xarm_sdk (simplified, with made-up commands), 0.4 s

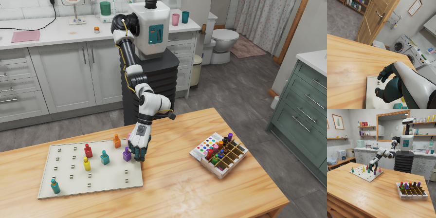R 660 -320 135, 3 -2 -100, 73 -68 4, 22, tips 15 29 124, 23 65 126, 6 65 125, -10 40 66, -22 39 59. Base. Camera 1249 -561 923, -67 37 -64, 44 90 6
arm.set_servo_cartesian([659.6, -319.7, 135.1, 177.8, -0.2, 46.8])
arm.set_gripper_position(192)
arm.move_thumb(15.2, 28.6, 124.2)
arm.move_index(23.3, 65.1, 125.9)
arm.move_middle(6.0, 65.5, 125.4)
arm.move_ring(-9.6, 40.3, 66.0)
arm.move_little(-21.5, 39.4, 59.2)
base.move(0.0, 0.0, 0.0)

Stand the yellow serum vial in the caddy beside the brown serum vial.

arm.set_servo_cartesian([659.8, -319.1, 135.2, 177.6, -0.2, 46.8])
arm.move_thumb(15.0, 28.7, 124.2)
arm.move_index(23.1, 65.6, 125.9)
arm.move_middle(5.5, 65.7, 125.4)
arm.move_ring(-9.7, 40.4, 65.4)
arm.move_little(-21.4, 39.4, 59.2)
base.move(-13.7, -52.0, -10.6)
